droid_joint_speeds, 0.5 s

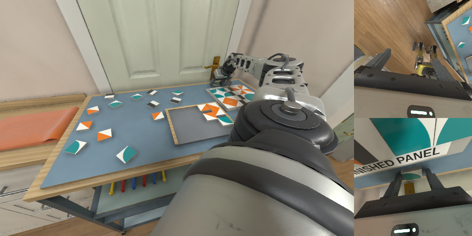R joints 88 94 -98 46 -77 49 -11, 317 -821 30, 43 -36 -83, 64 77 0, 63. L joints -8 146 36 74 144 -115 21, 344 299 418, 0 0 -100, 0 -100 0, 110. Torso joints 387. Base. Head -54 41. Camera 90 -68 368, 44 -61 -65, -81 -59 0

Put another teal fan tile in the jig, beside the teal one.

[0.01, 0.00, 0.01, 0.00, -0.02, 0.01, 0.00, 0.66, 0.00, 0.00, 0.00, 0.00, 0.00, 0.00, 0.00, 0.00, 0.000, 0.000, 0.000, 0.000, 0.00, 0.00]
